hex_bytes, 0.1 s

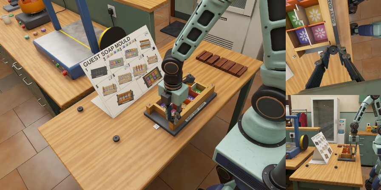R 55 678 542, -1 100 0, 74 0 -68, 27. Base. Camera 774, -7 70 71, 100 10 0

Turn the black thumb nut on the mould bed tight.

80F8028067F6812687B94800800800
